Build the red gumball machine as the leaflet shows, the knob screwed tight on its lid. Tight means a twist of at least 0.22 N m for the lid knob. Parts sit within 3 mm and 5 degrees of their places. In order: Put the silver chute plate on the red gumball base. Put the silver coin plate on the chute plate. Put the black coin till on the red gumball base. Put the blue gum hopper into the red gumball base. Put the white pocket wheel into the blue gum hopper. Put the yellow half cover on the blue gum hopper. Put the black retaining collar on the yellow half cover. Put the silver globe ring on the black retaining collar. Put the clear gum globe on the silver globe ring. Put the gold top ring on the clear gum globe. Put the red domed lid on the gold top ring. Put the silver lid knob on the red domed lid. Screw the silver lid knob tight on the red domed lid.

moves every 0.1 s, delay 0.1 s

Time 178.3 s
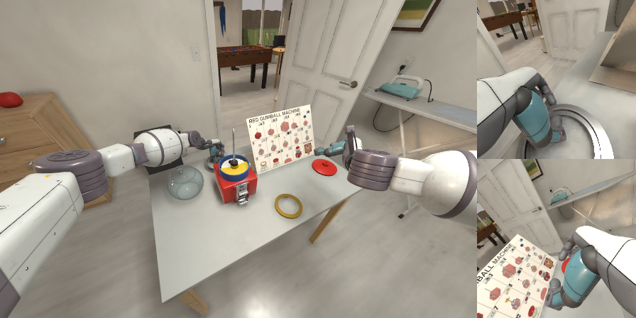C541 R584595377466557574591500542028t524525633i524592635m509555593e666546257 L474661438536593491471502404011t524465633i526421635m509446592e399574322 E500541

Lt500497500i501504500
Lt500500499i500501500
Lt500496498i500504498m500500498
Lt501493497i501507496m500501496
Lt501494498i501505497
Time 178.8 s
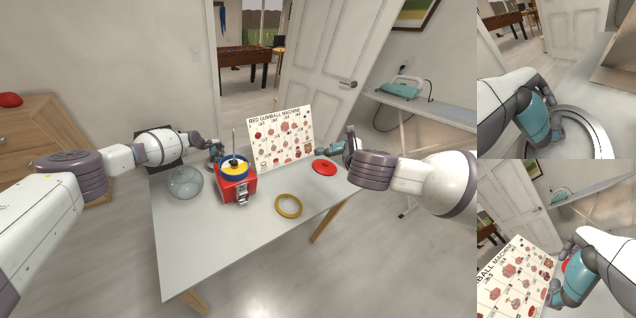C542 R584595377466557574591500542028t524525633i524592635m509555593e666546257 L474661438536593491471502404008t524463632i527424635m509446591e399574322 E500541

Lt500496499i501504499m500500496
Lm500500496
Lm500500496
Lt500497499m500500496
hold
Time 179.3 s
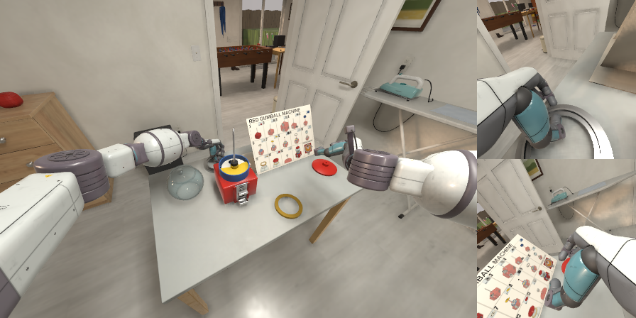C541 R584595377466557574591500542028t524525633i524592635m509555593e666546257 L474661438536593491471502404008t524463633i527424635m509446584e399574322 E500541

Lm500500496
L500499500
L500495500
L500488499m500499498
L499481499500497500500
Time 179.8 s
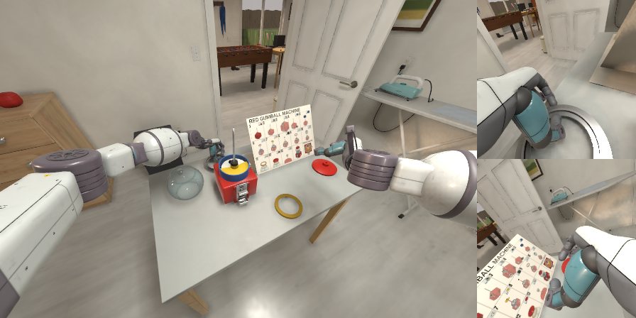C542 R584595377466557574591500542028t524525633i524592635m509555593e666546256 L474659438537593491471502404008t524463633i527424635m509446580e398572321 E500541

L498476498500495500500
L496469496500491500500t501495499i500505498m500499499e483464501
L493464493500488500500t501494498e479454499
L492459491500486500500t501493497i501506497e479452497
L492460488499486500500t501491496i501507496e480458494
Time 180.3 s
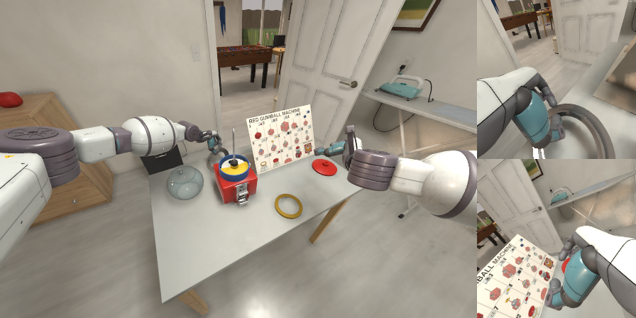C542 R584595377466557574591500542028t524525633i524592635m509555593e666546256 L471642436537593499489503401009t524464634i527425635m509444579e388553321 E500541

L493465490499488500500t501490495i501508496e483469492
L495475493499491500500e488480493
L498487497499495500500
L500496499
hold
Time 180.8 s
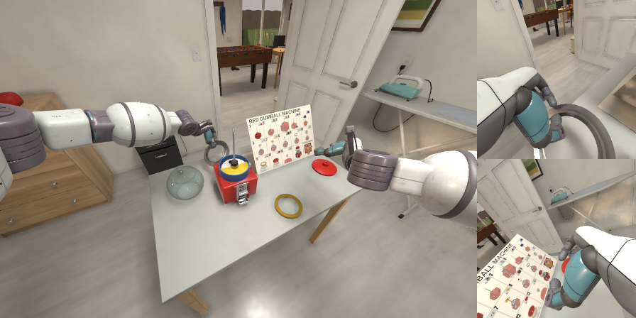C541 R584595377466557574591500542028t524525633i524592635m509555593e666546257 L469630433537593504503502400009t524464634i527425635m509444579e383543318 E500541

hold
L500494501494500505500
L500489503488500510500t502487494i502510495
L502486504486500513500i502511495
L502489504486500514500t502485493i502512495
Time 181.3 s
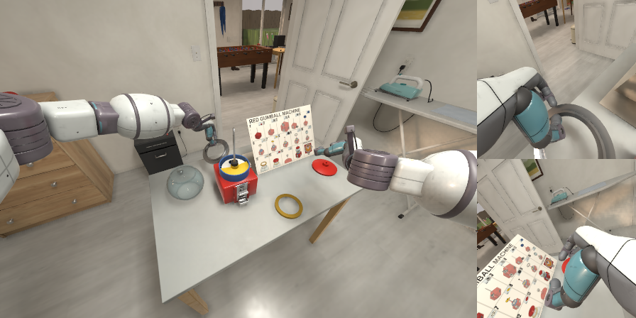C541 R584595377466557574591500542028t524525633i524592635m509555593e666546257 L468627433526596491504490401009t524464634i527425635m509444579e390538322 E500541

L501488504486500514500
L500487504486500514500
L500488503486500513500e542489516
L501490503488501512500
L501492502492501508500
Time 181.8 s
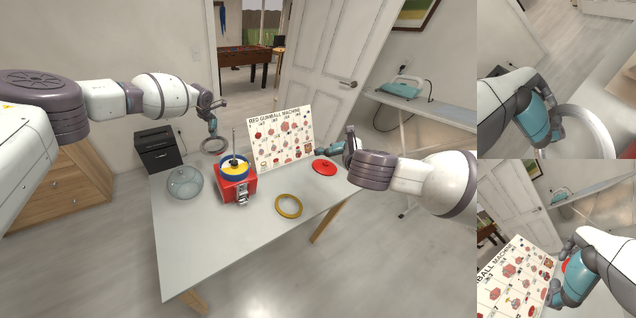C542 R584595377466557574591500542028t524525633i524592635m509555593e665546257 L467622434504594468508467406009t524464634i527425635m509444579e410533330 E500541

L501497501497500504500
L499499500
hold
L499498499
L499488494500497500500
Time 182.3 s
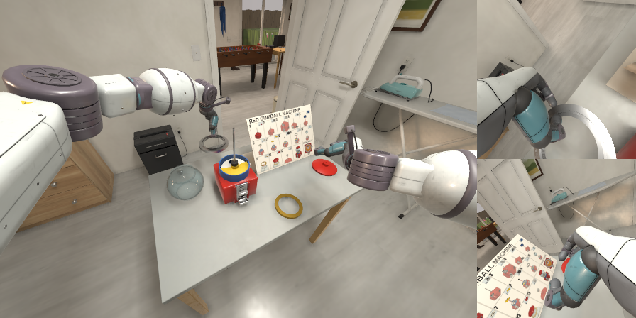C541 R584595377466557574591500542028t524525633i524592635m509555593e666546257 L467620434501594465510465407009t524464634i527425635m509444579e412532331 E500541

L497476488500493500500
L494467484500490500500e483473491
L491464481499489500500e482470489
L489462480499489500500
L490465479499489500500
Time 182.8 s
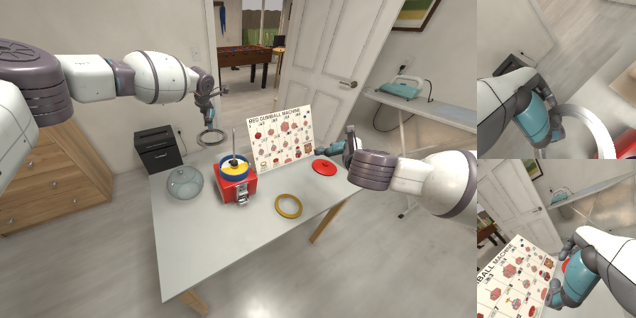C541 R584595377466558574591500542028t524525633i524592635m509555593e666546257 L464604425507594466526466410009t524464634i527425635m509444579e402519326 E500541

L491462480499489500500
L491464478499489500500e483473485
L493464477499489500500
L495463476499489500500
L498466475499490500500
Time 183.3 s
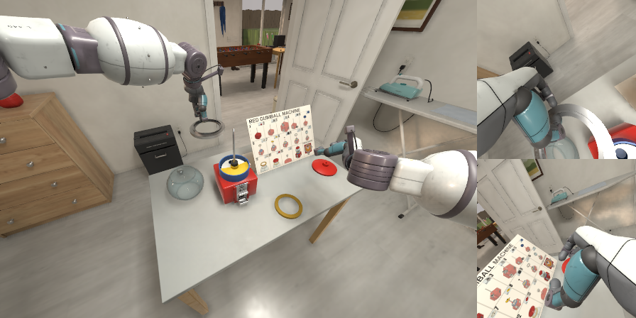C541 R584595377466557574591500542028t524525633i524592635m509555593e666546257 L460585414514594469544466417009t524464634i527425635m509444579e393507318 E500541

L501465476499490500500e491477486
L505466475499489500500e496476488
L510467475499489501500e500477490
L517469476499489501500e505479493
L524473477499489500500e509481496
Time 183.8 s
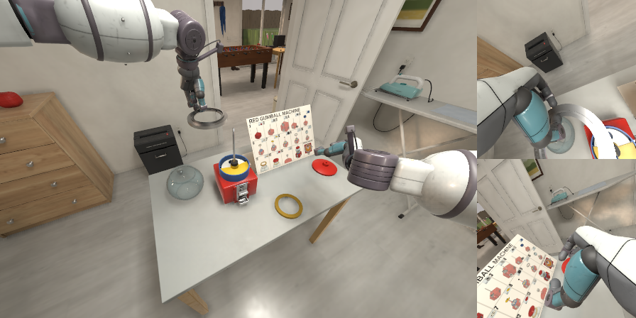C541 R584595377466557574591500542028t524525633i524592635m509555593e666546257 L464567401519594473560467427009t524464634i527425635m509444579e390494312 E500541

L530481479498489500500e515485501
L533488483499490500500e519487504
L529508488499491500500e518495507
L521524493499492500500
L511536497
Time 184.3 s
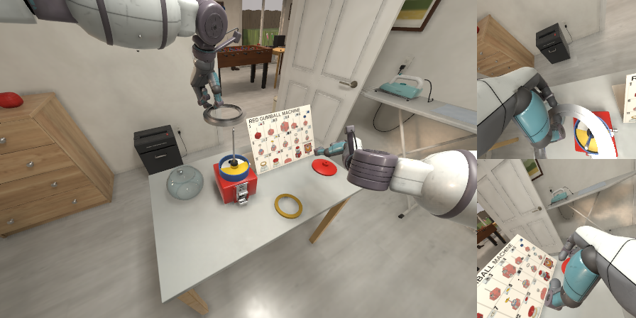C541 R584595377466557574591500542028t524525633i524592635m509555593e665546257 L478567393524594477573467440009t524464634i527425635m509444579e398490314 E500541

L504540500
L500541500e500515507
L500540500
L501538499
L502540499
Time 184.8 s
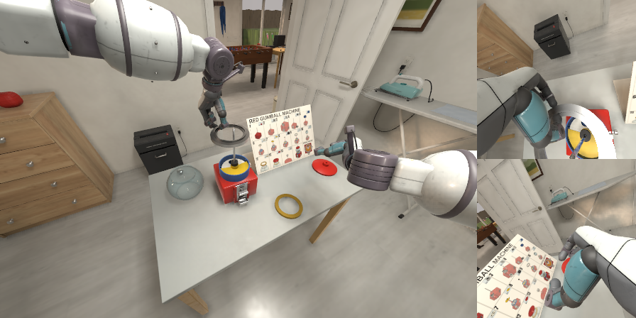C541 R584595377466557574591500542028t524525633i524592635m509555593e665546257 L480588392524594476573467440009t524464634i527425635m509444579e399499319 E500541

L501540500e502516507
L501540500e503516507
L501537500e503517507
L501535499e503518507
L501529500e502514505
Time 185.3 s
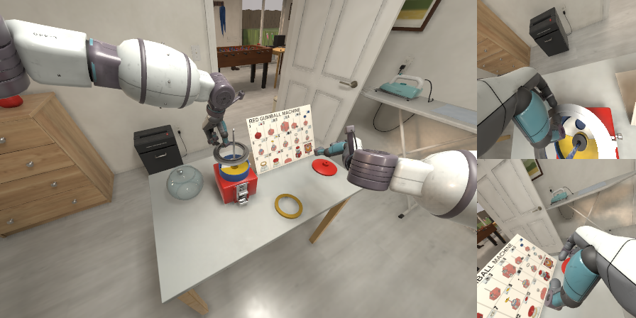C542 R584595377466557574591500542028t524525633i524592635m509555593e666546256 L481609392524594476573466440009t524464634i527425635m509444579e401509323 E500541

L500523500e502511504
L500513499
hold
L500499500
hold
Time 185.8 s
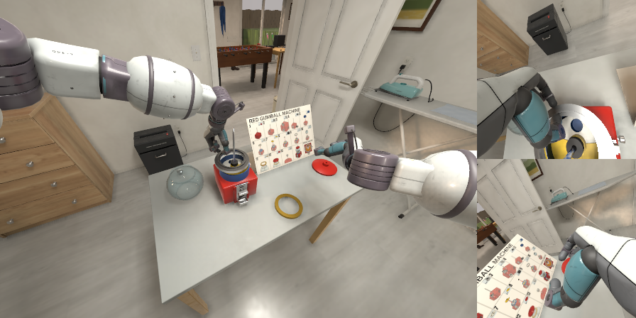C542 R584595377466557574591500542028t524525633i524592635m509555593e666546256 L481616392524594476573467440009t524464634i527425635m509444579e401512324 E500541

hold
Lt502484492i502511495
L500500500500499499500
L500506500499500495500
L500513500497500491500
L499515501498500493500
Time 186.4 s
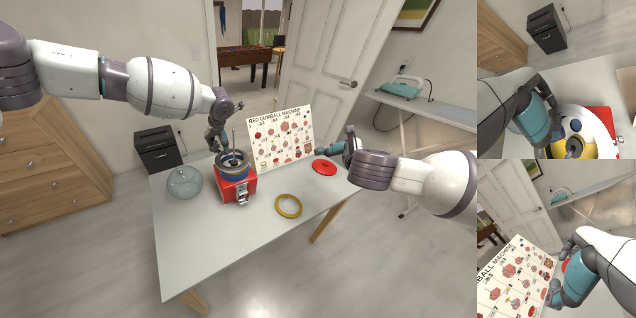C541 R584595377466557574591500542028t524525633i524592635m509555593e665546257 L481617392528593476571463441008t524463634i527425635m509444579e398515324 E500541

L500510501499500497500
L501505500
L501501499500500499500
hold
hold
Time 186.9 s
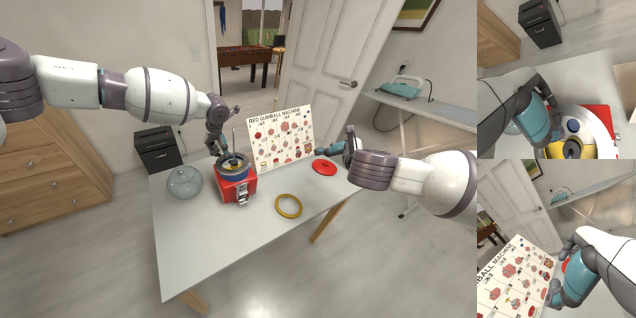C542 R584595377466557574591500542028t524525633i524592635m509555593e665546256 L481621392533591474569458441008t524463634i527425635m509444579e397518323 E500541

L499500500t501488494i501509496
L499501501t500496498i500503499
L499501501t500501500i500499500
L499500500
L498499495t500501500i500498500
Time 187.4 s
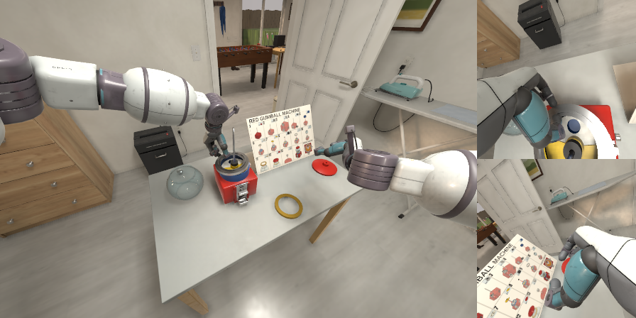C542 R584595377466557574591500542028t524525633i524592635m509555593e665546256 L481622392533591474569458441009t524464634i526425635m509444579e397518323 E500541

L497499489t500502500e495493496
L497498486t500504500i499496500m500500501e493493495
L497497486t500506500i499492500m500501505
L497499486i499492500m500500507
L497498488t500502500m500500507
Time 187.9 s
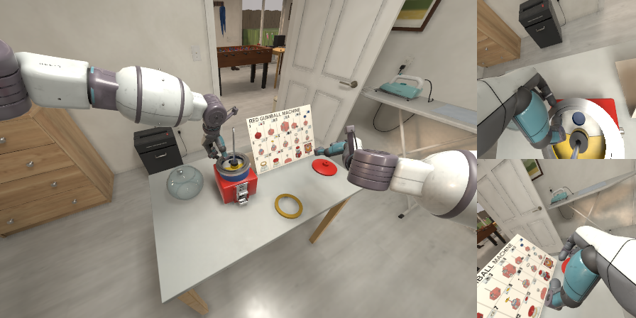C541 R584595377466557574591500542028t524525633i524592635m509555593e666546256 L479621386533591474569458441017t524469634i526418635m509445581e393516321 E500541

L500499491m500500508
L504500495m500500506
L506500498m500501505
L506500498
Lm500500502
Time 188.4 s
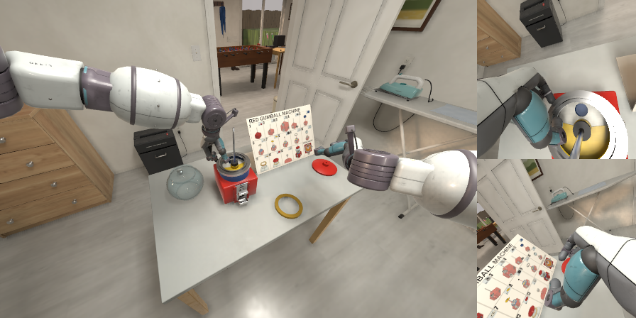C542 R584595377466557574591500542028t524525633i524592635m509555593e665546256 L480620383533591474569458441019t524470634i525414635m509446592e392515321 E500541

Lm500500501
hold
hold
hold
L500493500
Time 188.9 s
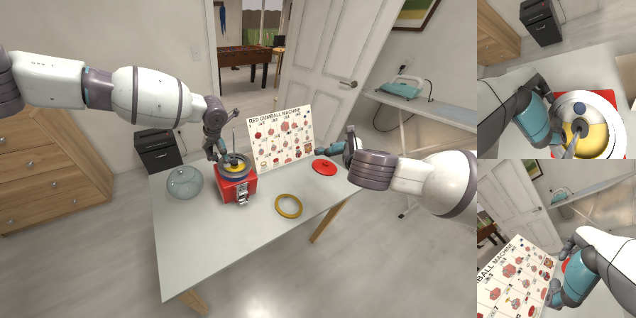C542 R584595377466557574591500542028t524525633i524592635m509555593e666546256 L481620382533591474569458441019t524470634i525414636m509446593e393515321 E500541

L499486501e499490497
L497481502t500500499
L496481502
L496481502
L496483503
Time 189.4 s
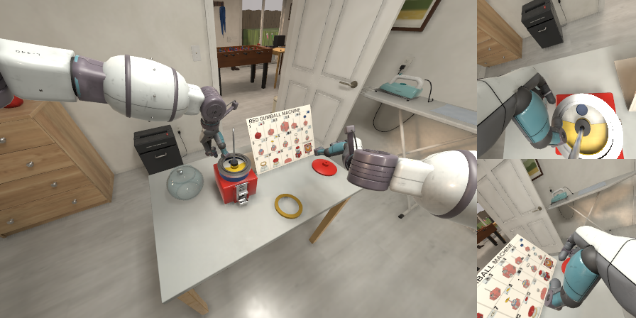C541 R584595377466557574591500542028t524525633i524592635m509555593e666546257 L480611383533591474569458441019t524470633i525414636m509446593e391511319 E500541

L497491502
L499497501
hold
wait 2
Lt500505507i499490504m500498506
Lt500526516i499470506m498484528
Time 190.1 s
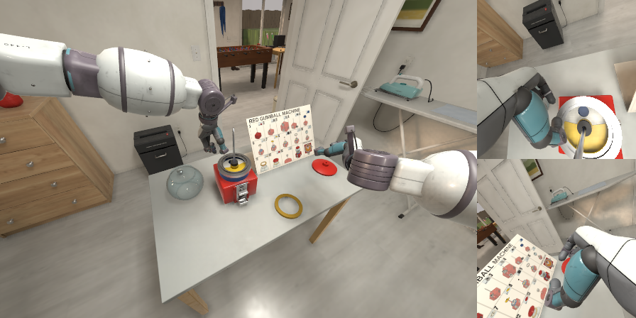C542 R584595377466557574591500542028t524525633i524592635m509555593e666546257 L479609384533591474569458441019t524470633i525414636m509446593e390510318 E500541

Lt499551513i502446503m497443546
Lt496562496i504447496m497412536
Lt495548485i505462491m499417513
Lt498528483i504476489
Lt500511489i502487493m501477493
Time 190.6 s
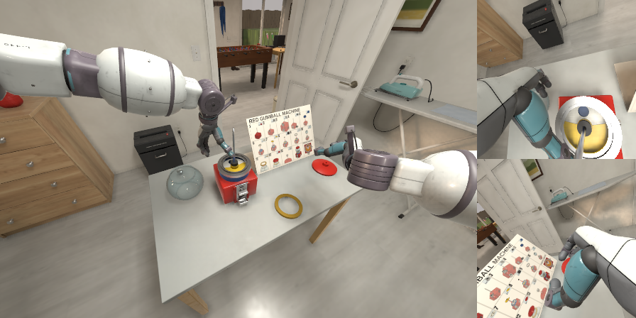C542 R584595377466557574591500542028t524525633i524592635m509555593e666546257 L479609384533591474569458441119t520538638i528351636m505357638e390510318 E500541

Lm500488495
hold
L498500500501500500500t500499501i500501502m500500502
L492499498504501499500t500495504i500505505m500506506
L484497495508502497500t500492508i500508508m500510509e476495484
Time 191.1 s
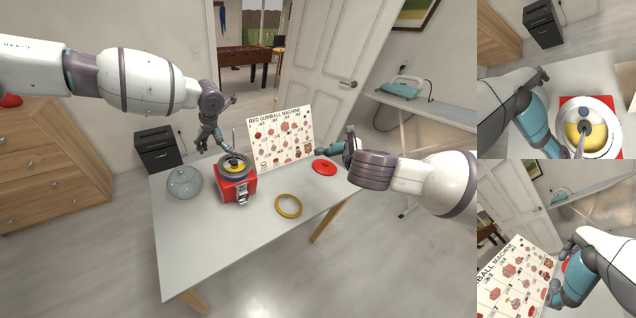C542 R584595377466557574591500542028t524525633i524592635m509555593e665546256 L478609384533591475569459441119t521544631i530341631m506342634e388510317 E500541

L475497491513502495500t500489509i500511509m500511509
L469498489516503494500t500489508i500511510m500511509
L467501488517503493500t500489507i500511509m500511508
L468502489518503493500i500511508m500511508e450514460
L468504489518503493500t500495503i500512507m500511507e454518459
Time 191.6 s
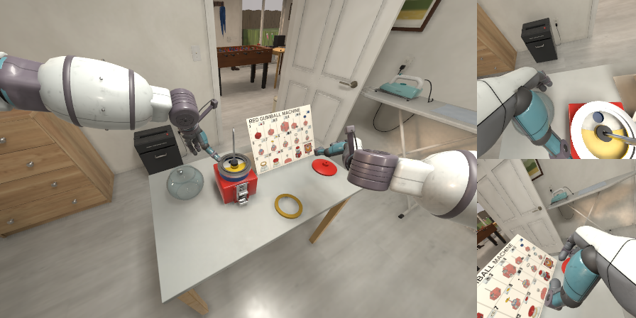C541 R584595377466557574591500542028t524525633i524592635m509555593e666546257 L464608380541591498562470428119t521528643i530356645m506358647e365513300 E500541

L468505488517503493500t500497502i500506504m500505503e456524457
L468506488517503493500t500498502i500504503m500504502e457529454
L468508489518503493500t500496503i500503502e460533452
L469510489518503493500t500493504e463538451
L470511490517503493500t500496501i500506502m500503501e468543448
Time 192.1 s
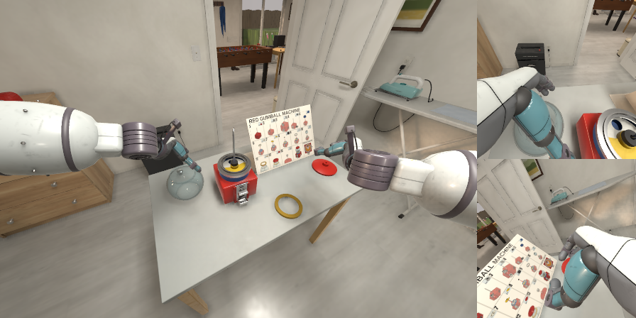C541 R584595377466557574591500542028t524525633i524592635m509555593e666546256 L448610375553582524555489417119t521522648i529366651m506367653e343528275 E500541

L471515492517503494500t500499500i500501500m500501500e474541452
L474520494517503494500t500498501
L484520497514503494500t500492503i500504501m500502500
L493518500510502495500t501481505i500511503m500506501
L499511501t501501500i500498499m500499500
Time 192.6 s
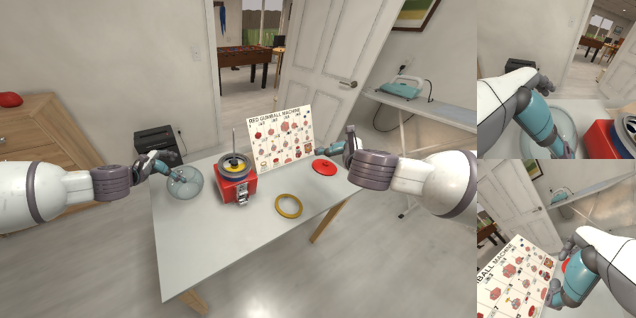C541 R584595377466557574591500542028t524525633i524592635m509555593e666546257 L436618373563565542549509413119t521511652i529373653m506370653e334545258 E500541

L500505501t500504499i500496499m500498500
Lt500509498i500492499m500496500
Lm500498500
hold
Lt500501500
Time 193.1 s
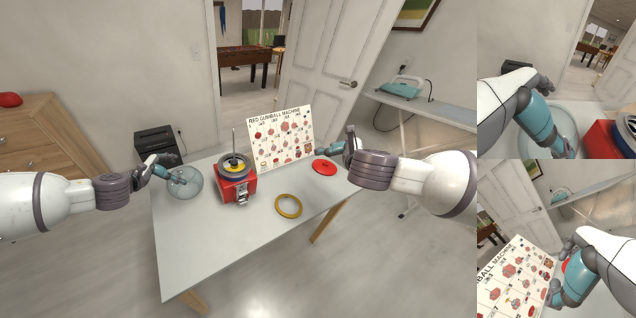C542 R584595377466557574591500542028t524525633i524592635m509555593e666546256 L436619373563564543549509413119t522516651i530367652m506367653e334546258 E500541

hold
hold
L502508503501500500500
L504516506
L505518506
L503514504
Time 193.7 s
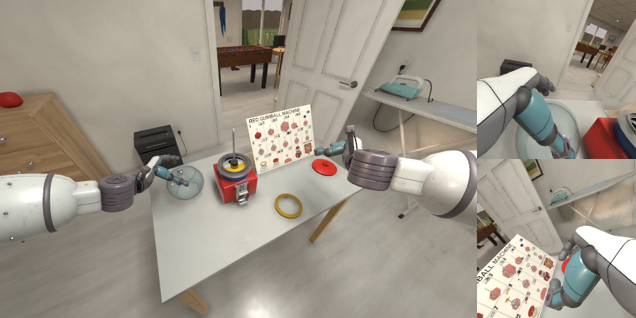C542 R584595377466557574591500542028t524525633i524592635m509555593e666546256 L438624375563564543549510414119t522517651i530367652m506367653e336548261 E500541

L502508501
hold
hold
Lt500497501i500503501m500502501
Lt500494502i500506502m500506501
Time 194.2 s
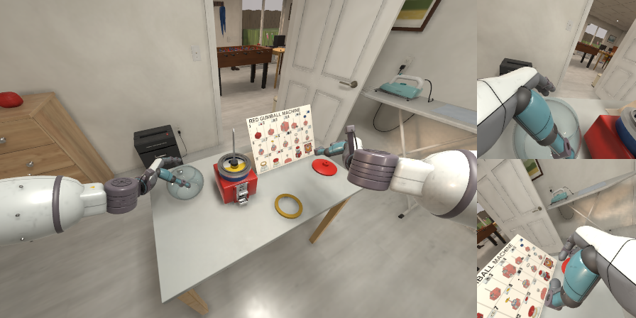C541 R584595377466557574591500542028t524525633i524592635m509555593e666546257 L438626375563564544549510414119t522516651i530368652m506367653e336549262 E500541

Lt500491502i500509502m500509501
Lt500490502i500510502m500511501
Lm500506500
Lt500499500i500504500m500505500
Lt500493501i500502500m500501500
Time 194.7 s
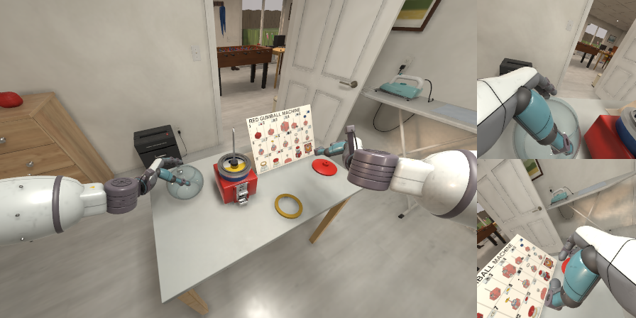C542 R584595377466557574591500542028t524525633i524592635m509555593e666546256 L438626375563564544549510414106t522506653i529381655m506378654e336549262 E500541

Lt500480503i500509502m500505501
Lt500468502i500517502m500509500
Lm500512500
Li500511501m501517500
Lt500475500i500513500m501519500
Lt500474500i500514500
L500499500
L500495500
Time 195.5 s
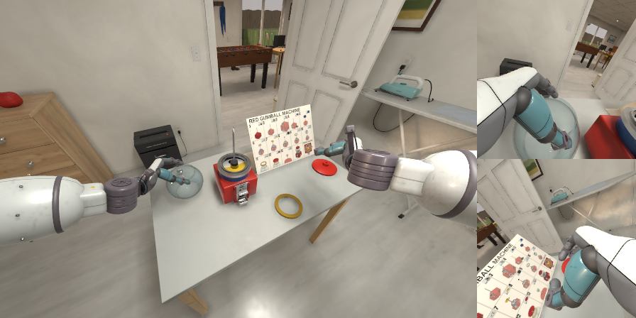C542 R584595377466557574591500542028t524525633i524592635m509555593e666546256 L438626375563564544549510414096t522499654i530389656m506375654e336549262 E500541

L500490500t500476501i499511501
L500486500t500477501i499510501m501517501
L501483500t499479501i500509501
L501482500500501500500t499478500m501516500
L501484500t500475500i500511500m501517500
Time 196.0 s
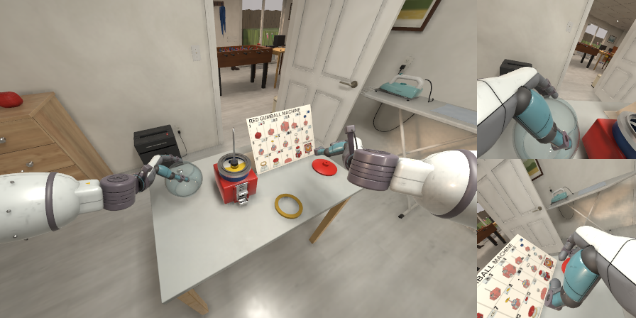C542 R584595377466557574591500542028t524525633i524592635m509555593e666546256 L438620375563564543549510414096t522499654i530389657m506375655e335547260 E500541

L501490500500501500500t500474500i500512500m501518500
L501496500
Lt500476501i499510500m501517500
Lt500478501i499509500m500516500
L500498500t500480501i499508500
L500487499t500481501i500507500m501515500
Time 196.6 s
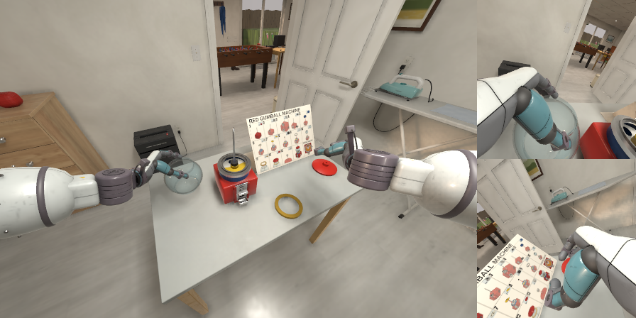C542 R584595377466557574591500542028t524525633i524592635m509555593e666546256 L439617375564564543548510413097t521499654i529389656m505376655e335546260 E500541

L501475498500501500500t500482501i500506500e497489493
L505463494500502500500t500483501m501514500e496485490
L510457490500503500500t500484501i500505501e496483490
L515455488500504500500t500485501i500504501m501513500
L517455487500505500500t500486501
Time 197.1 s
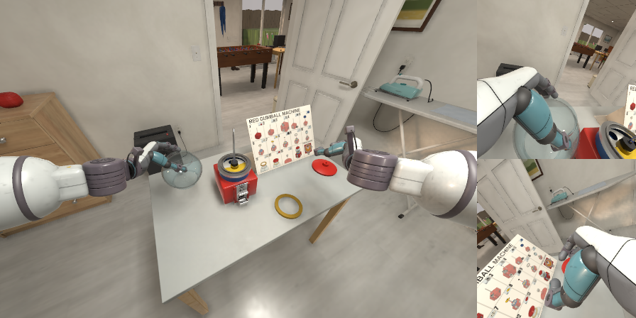C541 R584595377466558574591500542028t524525633i524592635m509555593e666546256 L442600372565564541545510411097t521500654i529389656m505376654e333539255 E500541

L519454488500505500500
L520456488500504500500t500483501i500505500m501514500
L522456490500504500500t500482501e501484504
Re500498500 L523457491500505500500t500481501i500506500m501515500e503481507
L524456494500505500500t500482501m501514500e505480509
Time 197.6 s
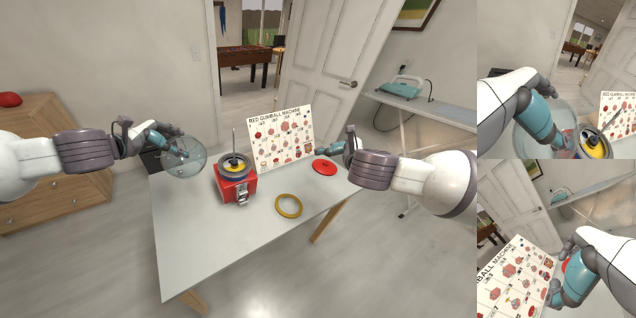C542 R584595377466557574591500542028t524525633i524592635m509555593e666546257 L453577366568564535538510408097t521500654i530390656m505376654e334532255 E500541

L524458495500504500500e505482511
L525456496501504500500t500484501i500504500e507480513
L525456498501504500500e509477515
L526458501500504500500e511476518
L527457503500504500500t500486501i499503500m501513500e513474519
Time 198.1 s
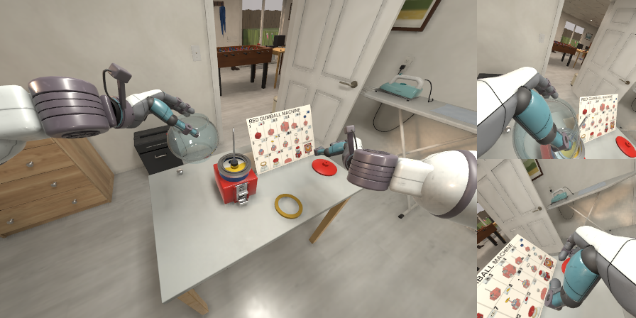C541 R584595377466557574591500542028t524525633i524592635m509555593e666546257 L466554363570564530531510406097t521500654i530390656m506376654e338520263 E500541

L528459505500504500500t500487501i499502500e515473520
L529460508500504499500m501512500e517473521
L530462512501504499500t500488501i500501500e520475524
L531465516501504500500e520484528
L532472522500504500500t500489501e524489533
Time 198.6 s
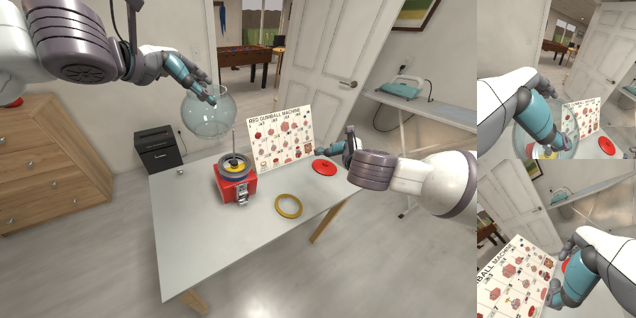C541 R584595377466557574591500542028t524525633i524592635m509555593e665546257 L482533368573564525524510403097t521501654i529390656m505376654e348507276 E500541

L532483527500504500500i500500501m501511500e526489533
L527504526501504500500t500490501e521496528
L518524521501503499500i500499500e514508522
L507537512501502499500t500486501i500502499m501512500e506519515
L500540504t500482501i500505499m501514500e499522508
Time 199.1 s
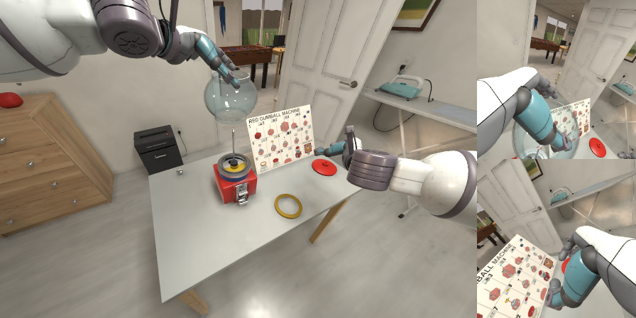C542 R584595377466558574591500542028t524525633i524592635m509555593e665546256 L495533380574564519517510402097t521501654i529390657m506376654e357507290 E500541

L498541499i500504500e497522505
L499541499t500484501m501511500e499522506
L500541500t500488501i499502500m501510501e499523506
L500540500t500491501i499500500m501509501e499522505
L500541500499500500500
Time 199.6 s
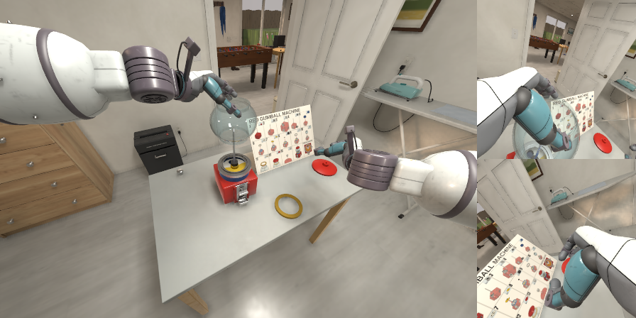C542 R584595377466557574591500542028t524525633i524592635m509555593e665547257 L496555380574564519516511402097t521500654i529389656m506376654e356519293 E500541

L499540500t500492501m501511501
L499538500m501512500
L499536499t500490501i500501500m501513500e500521503
L500530500t500488501i500502500e501517503
L500523500i501501500m501511500e502514503
